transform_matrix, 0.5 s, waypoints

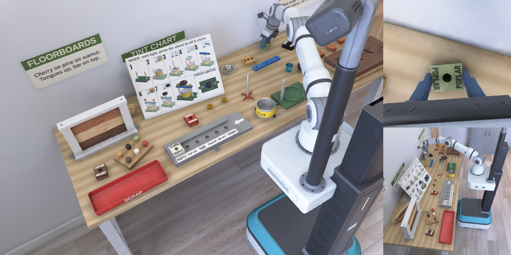R 784 -306 24, 25 9 -96, 35 -94 0, 57. Base. Camera -484 748 1119, 63 -26 -73, -48 -87 -10
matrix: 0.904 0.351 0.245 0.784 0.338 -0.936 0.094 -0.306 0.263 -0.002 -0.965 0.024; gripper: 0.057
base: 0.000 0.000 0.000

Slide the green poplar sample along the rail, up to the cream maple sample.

matrix: 0.951 0.172 0.259 0.753 0.166 -0.985 0.043 -0.269 0.262 0.002 -0.965 0.100; gripper: 0.047
